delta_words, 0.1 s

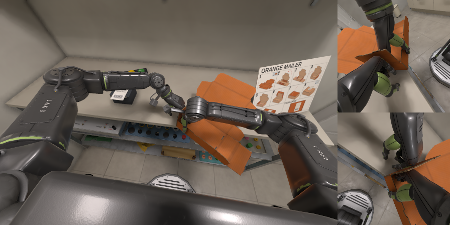R 80 514 272, -5 95 -31, 13 32 94, 49, tips 16 38 125, 16 103 124, 4 100 124, -13 105 122, -28 104 102. L 35 507 354, -4 100 -2, -98 -4 22, 17, tips 14 -23 123, 17 -66 127, 6 -43 74, -10 -42 63, -22 -40 57. Base. Head 8 54. Camera 1408, 0 81 59, 100 0 0

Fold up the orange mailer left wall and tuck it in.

R left 2 away 1 ccw 1 close 2t499503499i501500500m500501500r500500500l500500500 L right 3 up 1 near 1 cw 1 open 9t500504500i498487496m500500501r500501501l500500501 B500500500
